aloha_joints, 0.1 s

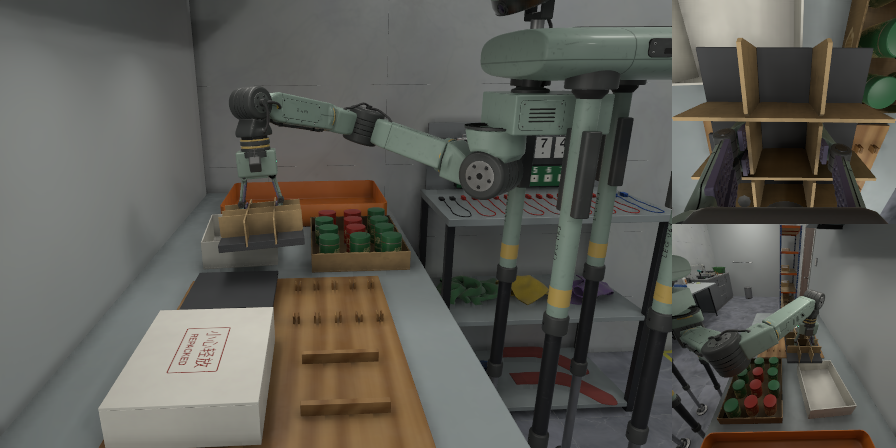R joints 46 103 -79 91 -73 101 -45, 743 25 137, -6 5 -100, -100 -7 6, 59. Torso joints 585. Base. Camera 620 1063 440, -4 -95 -30, -100 4 -1
[0.795, 1.789, -1.378, 1.587, -1.266, 1.758, -0.791, 0.49, 0.585, 0.000, 0.000, 0.000]

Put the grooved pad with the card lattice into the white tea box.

[0.842, 1.791, -1.395, 1.495, -1.280, 1.771, -0.934, 0.43, 0.585, 0.000, 0.000, 0.000]
